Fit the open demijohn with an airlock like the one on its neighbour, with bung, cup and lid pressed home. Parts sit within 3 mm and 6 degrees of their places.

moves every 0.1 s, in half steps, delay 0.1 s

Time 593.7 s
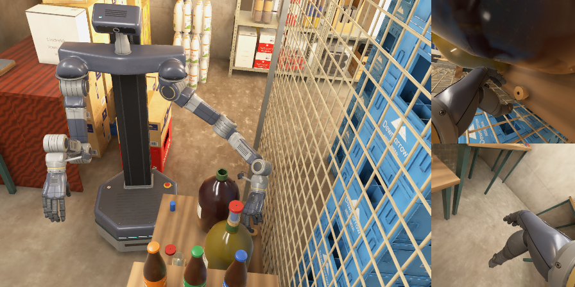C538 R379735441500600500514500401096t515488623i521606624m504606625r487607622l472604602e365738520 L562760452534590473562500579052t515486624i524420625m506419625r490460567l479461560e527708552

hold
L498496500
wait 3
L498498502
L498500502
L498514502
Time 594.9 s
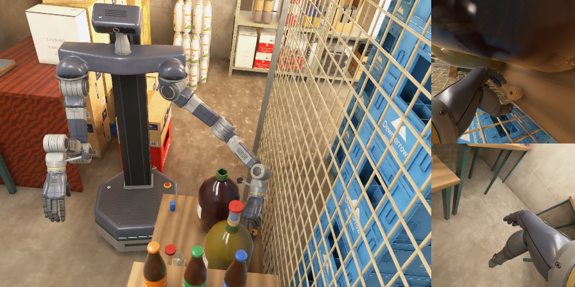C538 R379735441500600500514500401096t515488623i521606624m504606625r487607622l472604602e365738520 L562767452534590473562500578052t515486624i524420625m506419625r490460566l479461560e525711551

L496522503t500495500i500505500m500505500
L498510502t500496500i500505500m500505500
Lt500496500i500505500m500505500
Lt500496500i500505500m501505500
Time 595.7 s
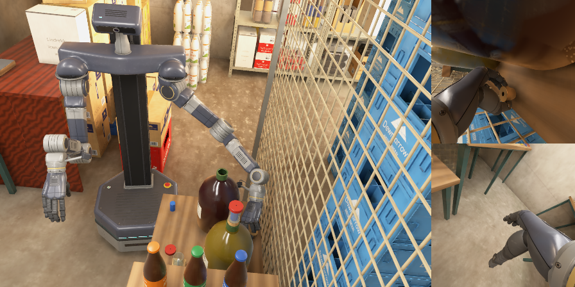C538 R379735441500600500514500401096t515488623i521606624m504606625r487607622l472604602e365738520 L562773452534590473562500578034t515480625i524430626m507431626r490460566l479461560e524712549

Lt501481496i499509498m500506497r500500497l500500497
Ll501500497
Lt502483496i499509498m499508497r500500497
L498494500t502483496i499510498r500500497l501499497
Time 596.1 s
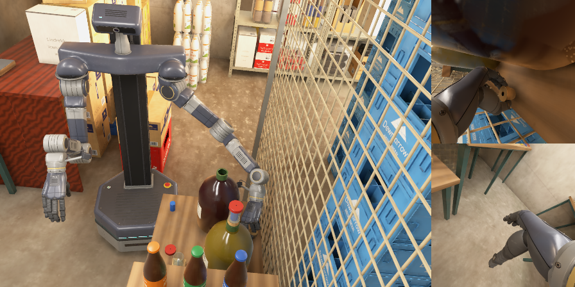C538 R379735441500600500514500401096t515488623i521606624m504606625r487607622l472604602e365738520 L562773452534590473562500578031t515477624i524431625m507431625r490460563l479461557e524712549

L498478500t502482496
L498458502m500509498r500500497l500500498
L498434502t502481495m500509497r500500497l500500498
L498414500500498500500l500500498
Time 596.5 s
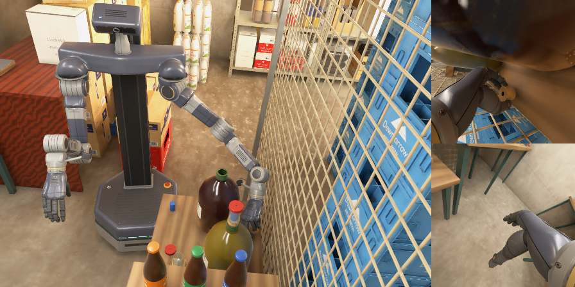C538 R379735441500600500514500401096t515488623i521606624m504606625r487607622l472604602e365738520 L562768452534590473562500578031t515477624i524431626m506432625r490460560l479460555e525711550

L498402500500496500500t502480495i499510497r500499498l500499498e527462514
L498398500500496500500e528456511
L498394498500496500500t502479495i498511497m500509497r500499499l500499499e523456506
L495394497500494500500r499499499l500499499e520456501
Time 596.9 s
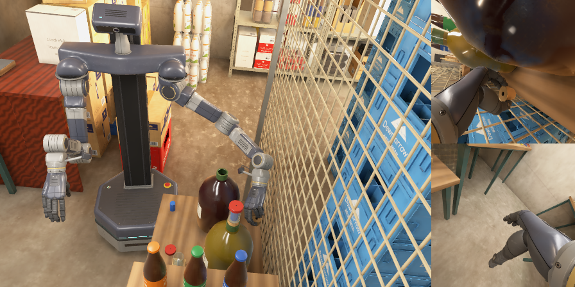C538 R379735441500600500514500401096t515488623i521606624m504606625r487607622l472604602e365738520 L562748452535590473560500580031t515477624i524431625m506432625r490459558l479460552e530704554

L493394497500492500500t502478494m500510496e520452499
L493394497500492500500r500499499l500499499e518450497
L487394498500490500500t502477494r500499499e515448495
L480396501500490500500r500498499e514448498
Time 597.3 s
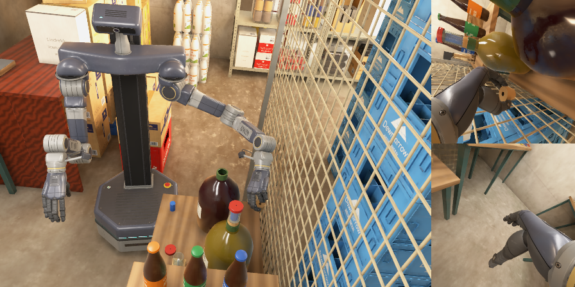C538 R379735441500600500514500401096t515488623i521606624m504606625r487607622l472604602e365738520 L562725451537590476556500583031t515477624i524431625m507432625r490458556l478458551e535693555

L469402507500488500500i499512497e513450504
L454408514500488500500
L437422525500490500500
L427436533500492500500
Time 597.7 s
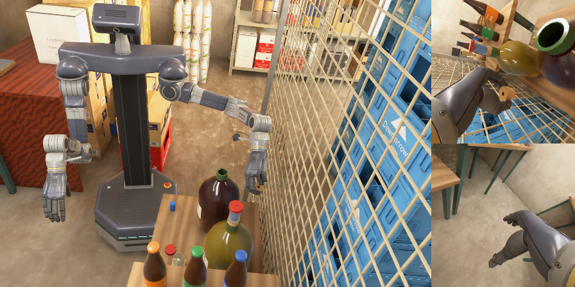C538 R379735441500600500514500401096t515488623i521606624m504606625r487607622l472604602e365738520 L555704453539590479548500588030t515477624i524432625m507432625r490457556l478458551e537682556

L418450541e506474525
L417460547
L423472546
L432478540
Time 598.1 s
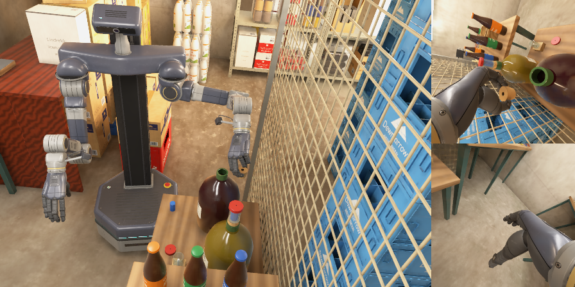C538 R379735441500600500514500401096t515488623i521606624m504606625r487607622l472604602e365738520 L538692461540590480545500589030t515477624i524432625m507432625r490457556l478458551e539677563

L450490529t503476493
L469500518
L485504509
hold
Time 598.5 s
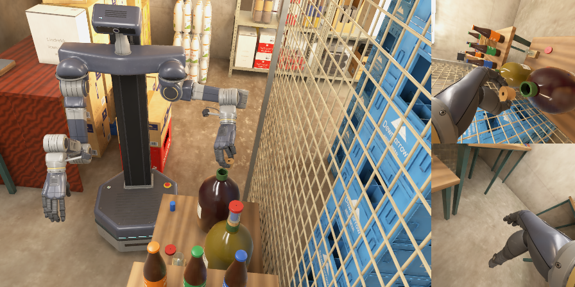C538 R379735441500600500514500401096t515488623i521606624m504606625r487607622l472604602e365738519 L527690468540590480545500589030t515477624i524432625m507432625r490457556l478458551e539677566

hold
hold
L496496503500498500500
hold
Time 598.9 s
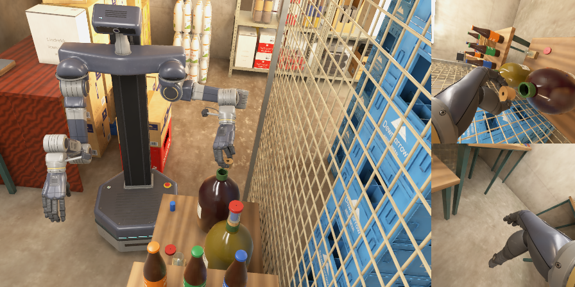C538 R379735441500600500514500401096t515488623i521606624m504606625r487607622l472604602e365738519 L527690468539590480545500589030t515477624i524431625m507432625r490457556l478458551e539677566

L498498500
hold
hold
hold
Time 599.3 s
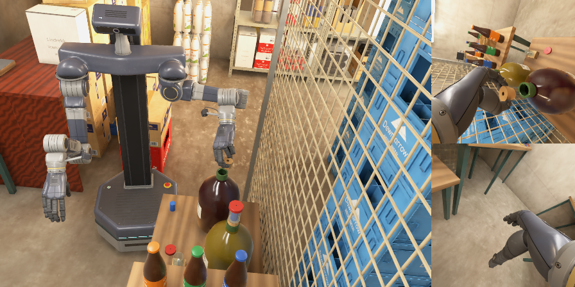C538 R379735441500600500514500401096t515488623i521606624m504606625r487607622l472604602e365738519 L527690468539590481544500590030t515477624i524431625m507432625r490457556l478458551e539677566

L485510507e499502504
L476522512e497508509
L480526512e500514512
L487524506
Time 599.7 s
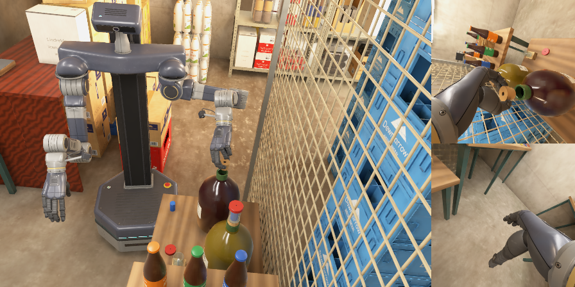C538 R379735441500600500514500401096t515488623i521606624m504606625r487607622l472604602e365737520 L523693469539590481544500590030t515477624i524431625m507432625r490457556l478458551e539678567

L494520501
L496518501
L498518502
L498516502
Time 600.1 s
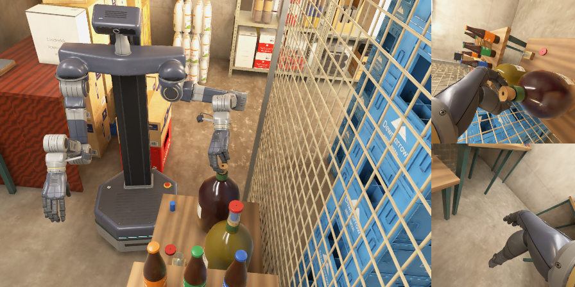C538 R379735441500600500514500401096t515488623i521606624m504606625r487607622l472604602e365738519 L523698469539590481544500590030t515477624i524431625m507432625r490457556l478458551e538681569

L498510502
hold
hold
Lt504477494
hold
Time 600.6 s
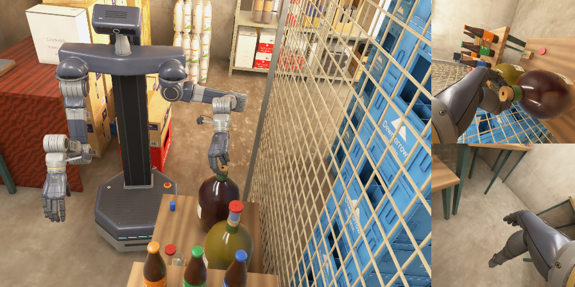C538 R379735441500600500514500401096t515488623i521606624m504606625r487607622l472604602e365738519 L523701469539590481544500590030t515477624i524431625m507432625r490457556l478458551e538683569

hold
Lt501488498i499506499m499505499
Lt499500500i500501500m500500501
Lt499501500i500499500m500498500
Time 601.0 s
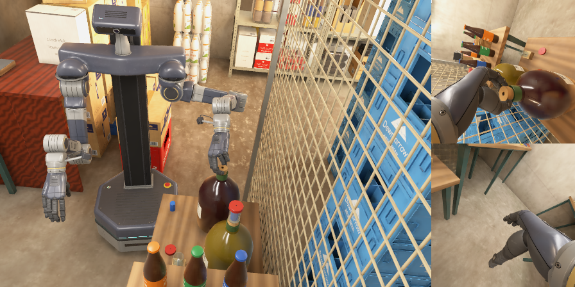C538 R379735441500600500514500401096t515488623i521606624m504606625r487607622l472604602e365738519 L523700469539590481544500590031t516477624i524431625m507432625r490457556l478458551e538683569

Lt500502500i500497500m500497500
Lt500503500i500496500m500496500
Lm500497500
Lt500501500i500498500m500497500r500502502l500501502
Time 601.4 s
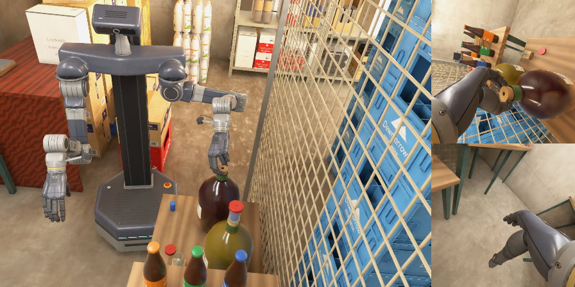C538 R379735441500600500514500401096t515488623i521606624m504606625r487607622l472604602e365738519 L523700469539590481544500590037t516480625i525428626m507428626r490457556l478458551e538683569

Lr500501504l500501503
L498494502t499501500i499498500m500498500r500502507l501502506
L498484502l500501504
L496478501r500500503l500500502
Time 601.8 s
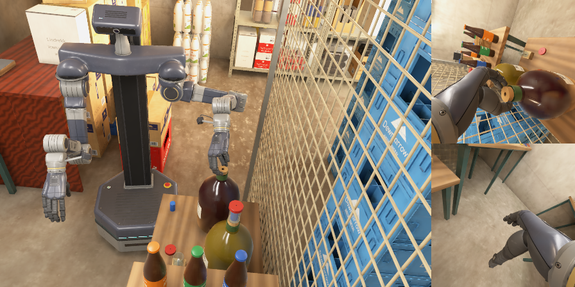C538 R379735441500600500514500401096t515488623i521606624m504606625r487607622l472604602e365738519 L523700469539590481544500590041t516482625i524426626m507425626r490458560l478459554e538683569

L496480501m500499500r500500502l500500502
L498486502501500504500t500494500i500506500m500506500r500501503l501501503
L500492502503500508500m500506500
L502498500507500515500t500494500i500506500m500506500
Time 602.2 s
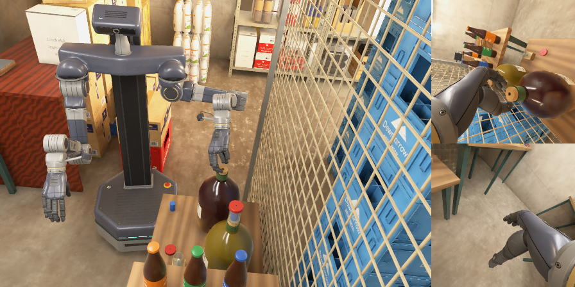C538 R379735441500600500514500401096t515488623i521606624m504606625r487607622l472604602e365738519 L523696469538590481544500590040t515481625i524426626m507426626r490459564l478460558e539681568

L504498499510500521500t500495500i500506500m500506500
L504500501515500526500t500495500i500506500m500506500e499496484
L504500501515500530500t500495500i500507500m500506500
L504500501513500530500t500494500i500507500m500506500
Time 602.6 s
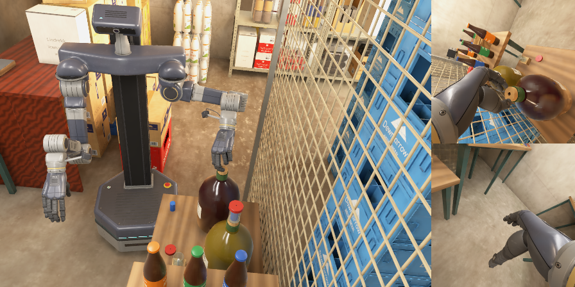C538 R379735441500600500514500401096t515488623i521606624m504606625r487607622l472604602e365738520 L523697470524596488544500590024t515474625i524434626m507434626r490460566l479461559e538680565

L504500501513500526500t500495500i500507500m500506500
L504500499512500520500t500494500i500507500m500506500
L502500502509500515500t500494499i500507499m500506499
L500498502504500510500t500494499i500507499m500506499
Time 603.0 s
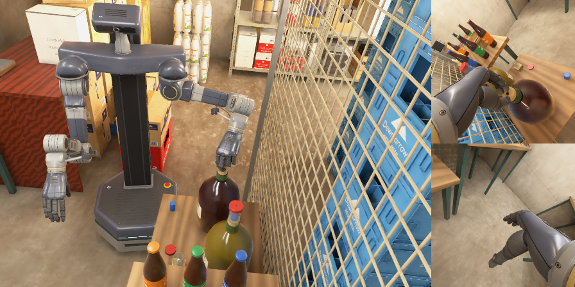C538 R379735441500600500514500401096t515488623i521606624m504606625r487607622l472604602e365737520 L524697470504600498544500590010t515467625i524443626m507442626r490460566l479461559e538681561

Lt500495500m500506500
Lt500496500
Lt500496500
L496504503t500498499m500501499
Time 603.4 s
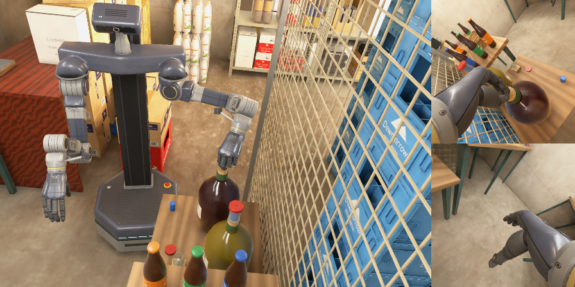C538 R379735441500600500514500401096t515488623i521606624m504606625r487607622l472604602e365737520 L524697470500600500544500590000t515461624i524450625m507449626r490460566l479461559e538681560

L496514503t500493498i499504499m499504498r500500499l500500499e501502504
L497520505t501487496i498506498m499506497r500500497l500500497
L495528505t502482493i497508497m499508496l501500497
L495536505r500500497
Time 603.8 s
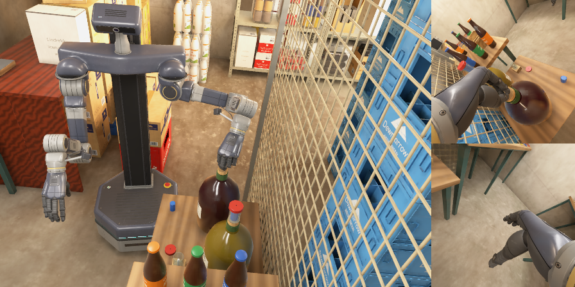C538 R379735441500600500514500401096t515488623i521606624m504606625r487607622l472604602e365738520 L524698470500600499544501590000t515459624i524451625m506451625r490460564l479461558e538681561

L497544505r500500497l501499498
L497548505l500499498
Lr500500497l500500498
Ll500500498
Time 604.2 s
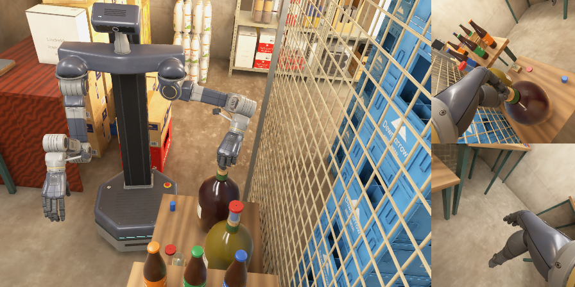C538 R379735441500600500514500401096t515488623i521606624m504606625r487607622l472604602e365738520 L523698471500600497544503590000t513458623i522451625m506451625r490460561l479460555e538682562

Lr500499497l500499498
hold
hold
L500530500r500499499l500499499
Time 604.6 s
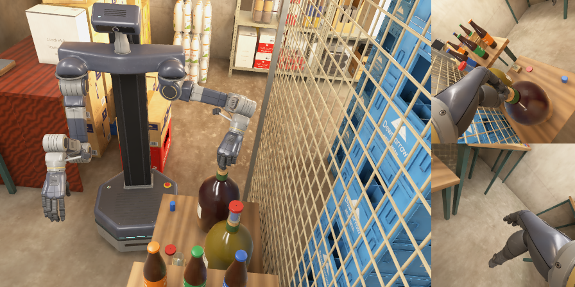C538 R379735441500600500514500401096t515488623i521606624m504606625r487607622l472604602e365738520 L523698471500600497544503590000t513458623i522451625m506451625r490459558l479459552e538683562

L501510496t504485495m499506497
L496484489504496501500t502495498i501498500m500498499r500500501l500500501
L486462476500490500500t501514501i502482501m501481501e503464479
L466464455500484498500t500527501i502472501m501475501r500501506l500501504
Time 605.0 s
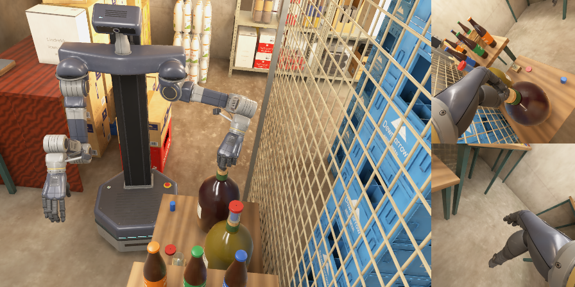C538 R379735440500600500514500401096t515488623i521606624m504606625r487607622l472604602e365738520 L523696468499600500542500591000t515457623i523449625m506449625r490459558l478459552e538681560

L446488434500482498500t500527501i500479500m500475501l501502506
L442516423498482500500i499485499
L446534422498484500500r500500502
L448544424500486500500r500500502l500500502e479504437
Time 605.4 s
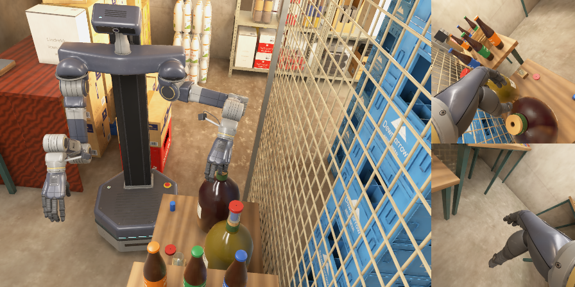C538 R379735441500600500514500401096t515488623i521606624m504606625r487607622l472604602e365738520 L512696453500600500530500595048t515485624i524422626m506421626r491460563l479461558e537675549

Re500498500 L451550427500486500500t500501500e477504439
L456556431498488498500r499500502e473514440
L458562432498488498500e469522440
L460566434498488500500r500500501e468520445
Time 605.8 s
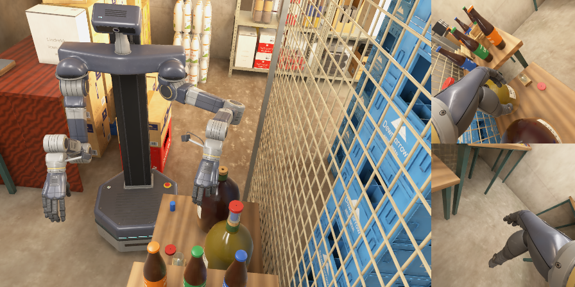C538 R379735441500600500514500401096t515488623i521606624m504606625r487607622l472604602e365738520 L502708437500600500520500598051t515486624i523420625m506420626r490460566l479461560e532677535

L462570435498488500500
L467572439500486500500
L467574441500486498500
L470580444498486498500
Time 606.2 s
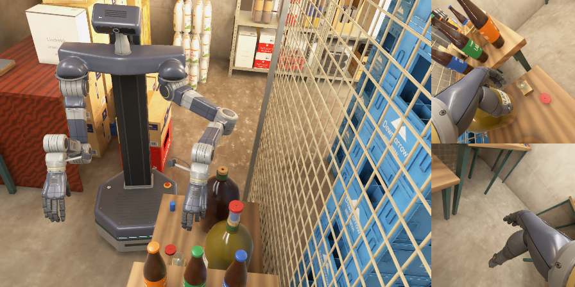C538 R379735441500600500514500401096t515488623i521606624m504606625r487607622l472604602e365738520 L495723422500600501510499599051t515486624i523420625m506420626r490460566l479461560e524682523

L475580448498486500500e451526454
L480574455500486500500e452520460
L484562464498486498500e458520467
L488548478498488498500e468518479
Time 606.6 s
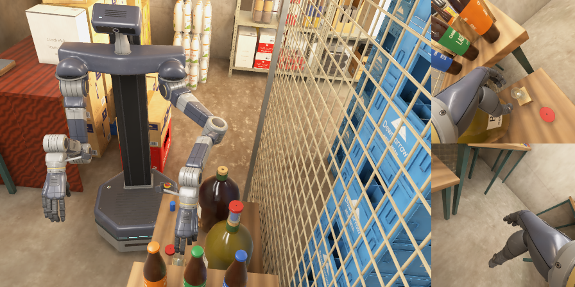C538 R379735441500600500514500401096t515488623i521606624m504606625r487607622l472604602e365738520 L489740411500600501500499600051t515486624i523420625m506420626r490460566l479461560e514687513

L494532489498490500500e480512489
L499516496500494500500
hold
hold
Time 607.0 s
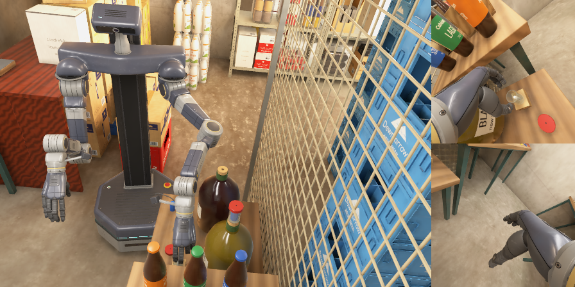C538 R379735441500600500514500401096t515488623i521606624m504606625r487607622l472604602e365738520 L488746408500600500494500600051t515486624i523420625m506420626r490460566l479461560e509689510

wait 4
L501498504
hold
hold
hold
L498516502
